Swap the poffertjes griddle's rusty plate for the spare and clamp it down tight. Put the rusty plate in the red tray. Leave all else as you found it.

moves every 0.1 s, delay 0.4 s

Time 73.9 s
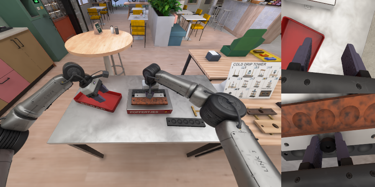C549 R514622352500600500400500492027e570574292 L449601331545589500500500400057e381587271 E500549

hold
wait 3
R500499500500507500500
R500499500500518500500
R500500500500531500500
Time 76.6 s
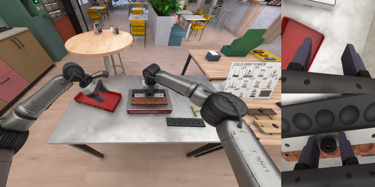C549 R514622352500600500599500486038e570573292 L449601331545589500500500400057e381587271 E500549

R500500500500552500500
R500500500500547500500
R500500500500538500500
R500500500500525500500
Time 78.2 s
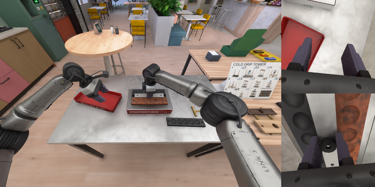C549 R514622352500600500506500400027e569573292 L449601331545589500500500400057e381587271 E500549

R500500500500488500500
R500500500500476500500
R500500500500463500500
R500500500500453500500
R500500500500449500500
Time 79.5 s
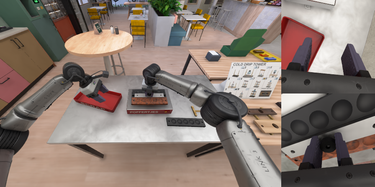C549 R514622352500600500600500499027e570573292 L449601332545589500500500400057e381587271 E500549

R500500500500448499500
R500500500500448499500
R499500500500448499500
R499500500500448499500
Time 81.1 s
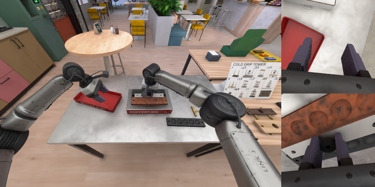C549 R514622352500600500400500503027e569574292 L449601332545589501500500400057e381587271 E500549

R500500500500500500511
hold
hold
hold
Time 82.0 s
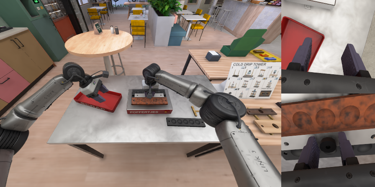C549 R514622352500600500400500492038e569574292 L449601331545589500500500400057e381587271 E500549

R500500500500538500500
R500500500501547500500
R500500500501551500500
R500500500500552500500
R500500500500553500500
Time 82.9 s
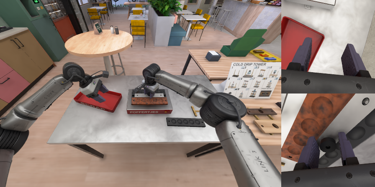C549 R514622352501600500449500586038e569574292 L449601332545589500500500400057e381587271 E500549

R500500499500552500500
R500500500500552500500
R500500500500552500500e499496501
R500500500500552500500
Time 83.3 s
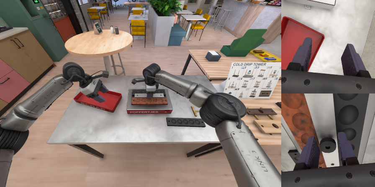C549 R514622352500600500515500599038e570574292 L449601331545589500500500400057e381587271 E500549

R500500500500553500500
R500501500500553499500
R500500500500552499500
R500500500500552500500
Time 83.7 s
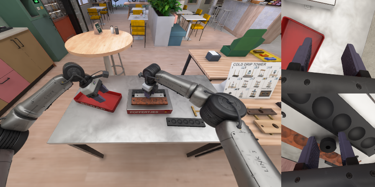C549 R514622352500600500580500560038e570573292 L449601331545589500500500400057e381587271 E500549

R500500500500552500500
R500500500500552500500
R500500500500552500500
R500500500500552500500
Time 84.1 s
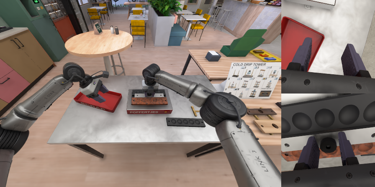C549 R514622352501600500599499485038e569573292 L449602331545589500500500400057e381587271 E500549

R500500500500551500500
R500500500500543500500
R500500500500531500500
R500500500500517500500
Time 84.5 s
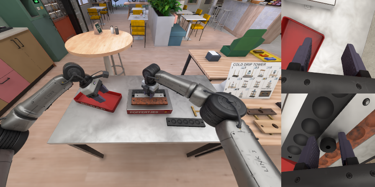C549 R514622352500600500552500415038e569573292 L449602331545589500500500400057e381587271 E500549

R500500500500506500500
hold
hold
R500500500500500500462
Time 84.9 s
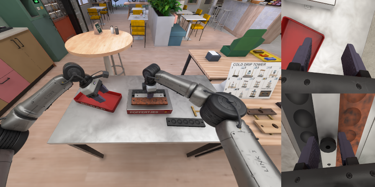C549 R514622352500600500507500400038e570573292 L449602331545589500500500400057e381587271 E500549

hold
hold
hold
hold
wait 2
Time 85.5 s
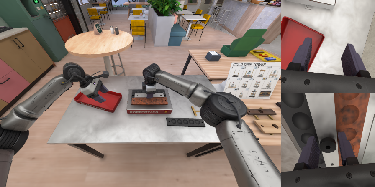C549 R514622352500600500505500400036e570573292 L449602331545589500500500400057e381587271 E500549

hold
R500500500500498500500
R500500500500488500500
R500500500500475500500
R500500500500462500500
R500500500500453500500
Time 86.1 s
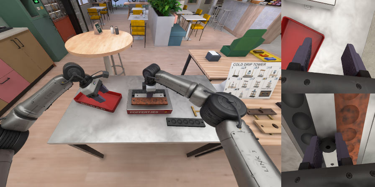C549 R514622352500600500506500400027e569573292 L449602331545589500500500400057e381587271 E500549

R500500500500449500500
R500500500500448500500
R500500500500448500500
R500500500500448500500
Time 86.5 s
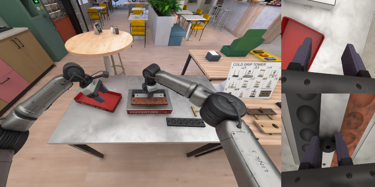C549 R514622352500600500547500412027e569574292 L449602331545589500500500400057e381587271 E500549

R500500500500448500500
R500500500500447500500
R500500500500447500500
R500500500500448500500
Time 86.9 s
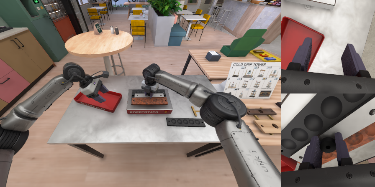C549 R514622352500600500595500470027e570574292 L449602331545589500500500400057e381587271 E500549

R500500500500448500500
R500500500500447500500
R500500500500448500500
R499500500500448500500
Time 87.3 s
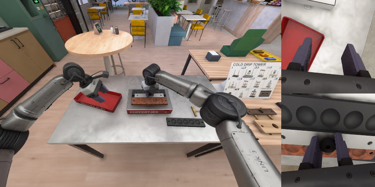C549 R514622352500600500589500546027e570574292 L449602331545589500500500400057e381587271 E500549

R499500500500448500500
R499500500500447500500
R500500500500448500500
R500500500500448500500
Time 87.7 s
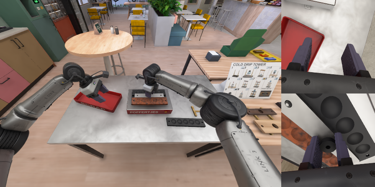C549 R514622352500600500521500598027e570574292 L449602331545589500500500400057e381587271 E500549

R500500500500447500500
R499500500500447500500
R499500500500448500500
R500500500500449500500
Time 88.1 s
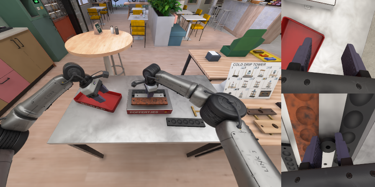C549 R514622352500600500455500589027e570574292 L449602332545589500500500400057e380587271 E500549

R500500500500457500500
R500500500500468500500
R500500500500483500500
hold
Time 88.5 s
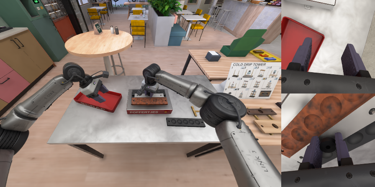C549 R514622352500600500405500531027e570574292 L449602332545589500500500400057e381587271 E500549

hold
R500500500500500500511
hold
hold
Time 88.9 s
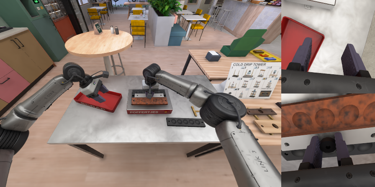C549 R514622352500600500400500493027e570574292 L449602331545589500500500400057e381587271 E500549

hold
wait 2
R500500500500502500500
R500500500500512500500
R500500500500524500500
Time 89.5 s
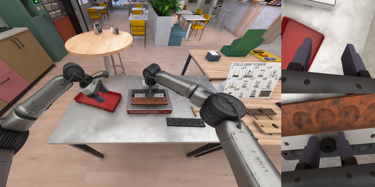C549 R514622352500600500400500493038e570574292 L449602331545589500500500400057e381587271 E500549

R500500500500537500500
R500500500500547500500
R500500499500551500500
R500500499500552500500
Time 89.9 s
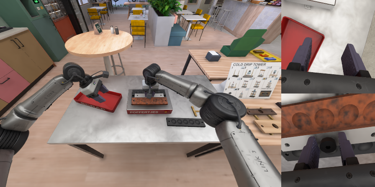C549 R514622352500600500400500505038e570574292 L449602331545589500500500400057e381587271 E500549

R500500500500553500500
R500500500500552500500
R500500500500552500500
R500500500500552500500
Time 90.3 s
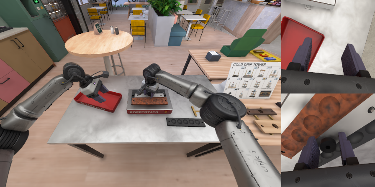C549 R514622352500600500426500568038e570574292 L449602331545589500500500400057e381587271 E500549

R500500500500552500500
R500500500500553500500e500496501
R500500500500553500500
R500499500500552500500
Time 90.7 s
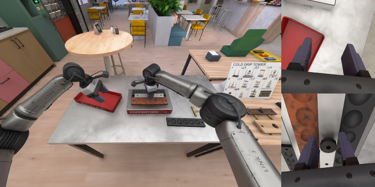C549 R514622352500600500496500600038e570574292 L449602331545589500500500400057e381587271 E500549

R500500500500552500500
R500500500500552500500
R500501500500552500500
R500501500500553500500
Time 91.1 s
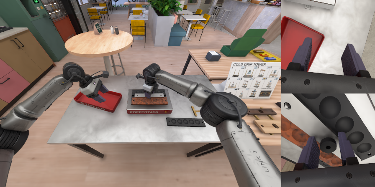C549 R514622352500600500568500574038e570573292 L449601331545589500500500400057e381587271 E500549

R500500500500552500500
R500500500500552500500
R500500500500552500500
R500500500500552500500
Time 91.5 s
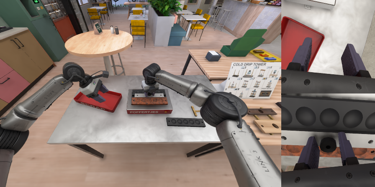C549 R514622352500600500600500505038e570573292 L449601332545589500500500400057e381587271 E500549

R500500500500552500500
R500500500500551500500
R500500500500543500500
R500500500500532500500
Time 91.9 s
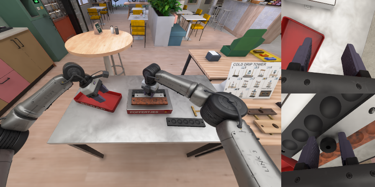C549 R514622352500600500575500433038e570573292 L449601331545589500500500400057e381587271 E500549

R500500500500517500500
R500500500500505500500
hold
hold
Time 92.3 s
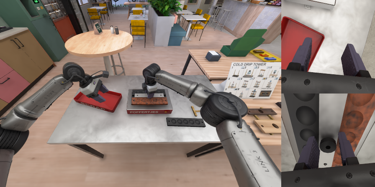C549 R514622352500600500516500401038e570573292 L449601331545589500500500400057e381587271 E500549

R500500500500500500462
hold
hold
hold
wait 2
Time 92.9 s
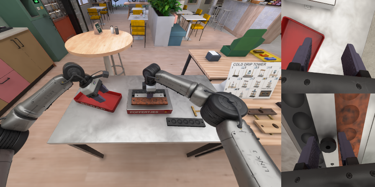C549 R514622352500600500506500400038e570573292 L449601331545589500500500400057e381587271 E500549

hold
hold
hold
hold
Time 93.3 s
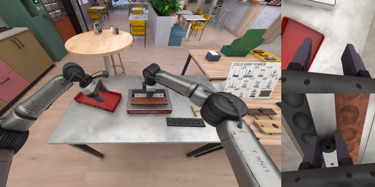C549 R514622352500600500506500400027e570573292 L449601331545589500500500400057e381587271 E500549

R500500500500494500500
R500500500500482500500
R500500500500469500500
R500499500500458500500
R500499500500451500500
R500499500500448500500
R500498500500448499500
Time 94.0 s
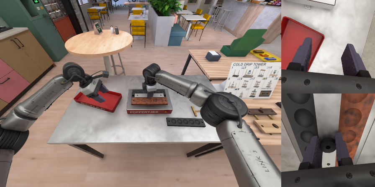C549 R514622352500600500531500405027e570573292 L449601331545589500500500400057e381587271 E500549

R500498500500448499500
R500497500500448500500
R500497500500448500500
R500496500500449499500
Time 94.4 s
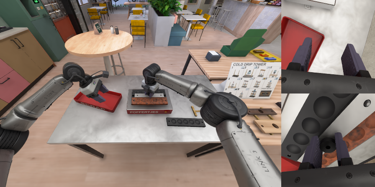C549 R514622352500600500587500451027e570573292 L449601331545589500500500400057e381587271 E500549

R500496500500448500500
R500496500500448500500
R500496500500448500500
R500496500500448500500
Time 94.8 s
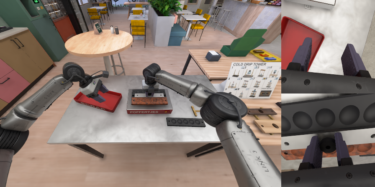C549 R514622352500600500597500526027e570574292 L449601331545589500500500400057e381587271 E500549

R500496500500449500500
R500496500500448500500
R500496500500448500500
R499496500500448500500
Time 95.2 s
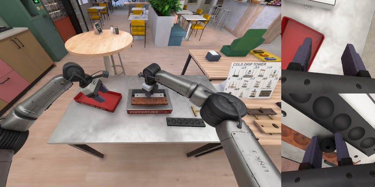C549 R514622352500600500551500586027e570574292 L449601331545589500500500400057e381587271 E500549

R499496500500448500500
R500496500500448500500
R500496500500448500500
R500496500500448500500
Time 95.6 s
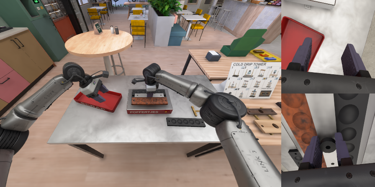C549 R514622352500600500476500597027e570574292 L449601331545589500500500400057e381587271 E500549

R500496500500448500500
R500496500500448500500
R500496500500448500500
R500496500500454500500
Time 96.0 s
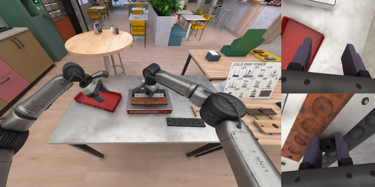C549 R514622352500600500415500553027e570574292 L449601331545589500500500400057e381587271 E500549

R500496500500463500500
R500496500500475500500
hold
hold
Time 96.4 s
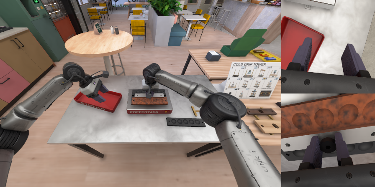C549 R514622352500600500402500482027e570574292 L449601331545589500500500400057e381587271 E500549

R500496500500500500500
hold
hold
R500497500500500500511
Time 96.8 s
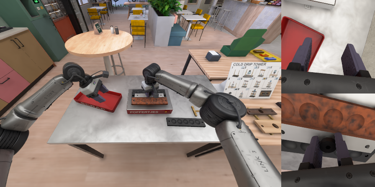C549 R514622352500600500408500460027e570574292 L449601331545589500500500400057e381587271 E500549

R500498500
R500499500
R500500500500503500500
R500501500500512500500
R500501499500524500500
R500500499500537500500
R500500500500546500500
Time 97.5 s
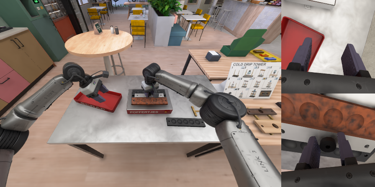C549 R514621352500600500408500461038e570574292 L449601332545589500500500400057e381587271 E500549

R500500501500551500500
R500500500500552500500
R500500500500551501500
R501500500500551501500
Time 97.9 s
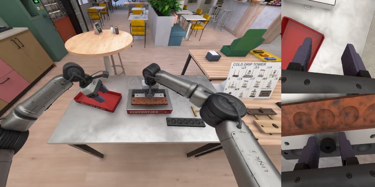C549 R514622352500600500401500510038e570574292 L449601332545589500500500400057e381587271 E500549

R501500500500551500500
R500500500500550500500
R499500500500541500500e500496500
R500500500500531500500
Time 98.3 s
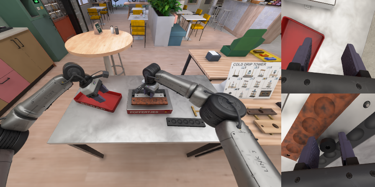C549 R514622352500600500436500577038e570574292 L449601331545589500500500400057e381587271 E500549

R500499500500517500500
R500500500500506500500
hold
hold
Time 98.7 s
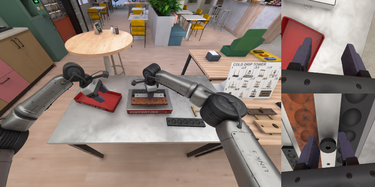C549 R514622352500600500492500600038e570573292 L449601331545589500500500400057e381587271 E500549

R500500500500500500462
hold
hold
hold
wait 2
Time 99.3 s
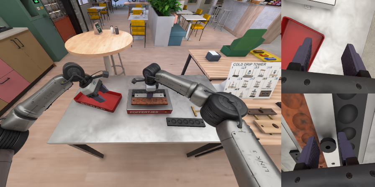C549 R514622352500600500498500600033e570573292 L449601331545589500500500400057e381587271 E500549

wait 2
R500500500500498500500
R500500500500488500500
R500500500500475500500
R500499500500462500500
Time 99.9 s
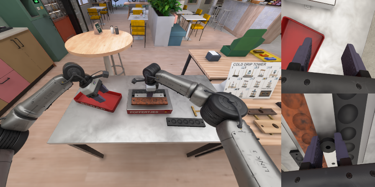C549 R514622352500600500498500600025e570573292 L449601331545589500500500400057e381587271 E500549

R500499500500453500500
R500498500500448500500
R500498500500448500500
R500497500500448500500
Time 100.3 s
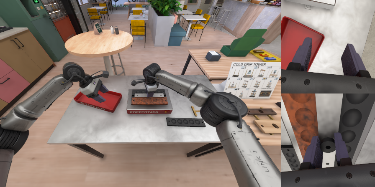C549 R514621352500600500464500593025e570573292 L449601331545589500500500400057e381587271 E500549

R500497500500448500500
R500497500500447500500
R500496500500449500500
R500499500500457500500
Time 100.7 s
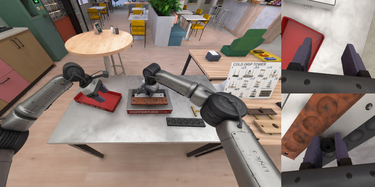C549 R514621352500600500409500542025e570574292 L449601331545589500500500400057e381587271 E500549

R500501500500468500500
R500501500500482500500
hold
hold
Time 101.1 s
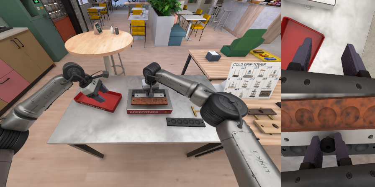C549 R514620352500600500404500471025e570573292 L449601332545589501500500400057e381587271 E500549

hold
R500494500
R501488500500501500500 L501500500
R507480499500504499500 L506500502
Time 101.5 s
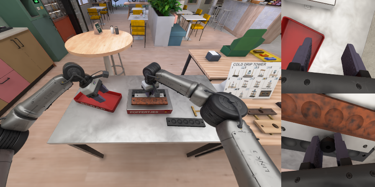C549 R514621352500600500410500456025e570573292 L449601332545589500500500400057e381587271 E500549

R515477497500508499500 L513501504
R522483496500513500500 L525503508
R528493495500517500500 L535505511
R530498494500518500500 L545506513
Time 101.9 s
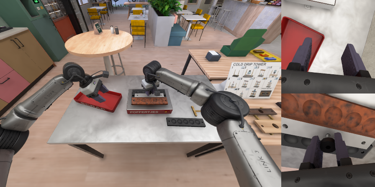C549 R515616352500600500409500458026e571571292 L450601332545589500500500400057e381587271 E500549

R531500494500518500500 L549506515500499500500
R530500494500517501500 L550505516
R530500494499517501500 L550506515
R529500494499518500500 L551506515
